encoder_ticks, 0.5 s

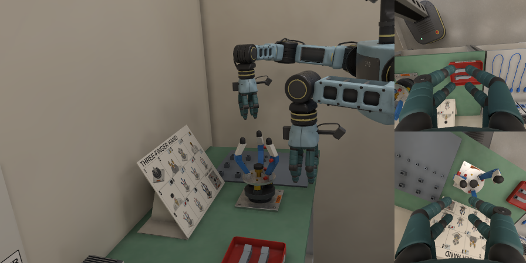R joints 99 32 -89 91 97 -95 -40, 494 -109 331, 0 0 -100, -17 99 0, 29, tips 19 -23 131, 19 22 131, -19 23 131, -19 -23 131. L joints 82 86 -76 121 -88 95 104, 384 361 290, 0 0 -100, 35 94 0, 16, tips 19 16 131, 19 -16 131, -19 -17 131, -19 17 131. Torso joints 843. Base. Camera 542 1183 674, 11 -95 -29, -99 -9 -10
3170,2413,1037,3086,3157,965,1592,29,19,-23,131,19,22,131,-19,23,131,-19,-23,131,2982,3029,1179,3422,1051,3131,3233,16,19,16,131,19,-16,131,-19,-17,131,-19,17,131,843,0,0,2048

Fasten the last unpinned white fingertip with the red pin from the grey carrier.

3169,2424,1038,3096,3157,966,1592,29,19,-23,131,19,23,131,-19,23,131,-19,-23,131,2985,3027,1181,3430,1052,3135,3243,16,19,16,131,19,-16,131,-19,-16,131,-19,17,131,843,23,100,1986
